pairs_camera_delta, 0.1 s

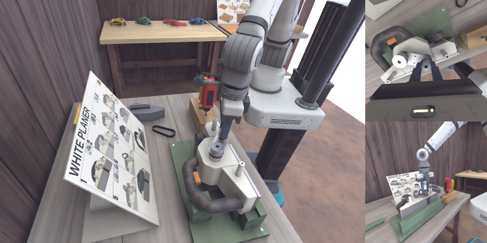R 118 26 562, -4 78 63, 12 -62 78, 25. Base. Camera 537, 4 -78 -63

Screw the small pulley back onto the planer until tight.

position x=+0 y=-1 z=+1 rotation rx=-1.3 ry=+22.1 rz=+17.9 grip=-10 | base forward=+0 left=+0 turn_left=+0.0
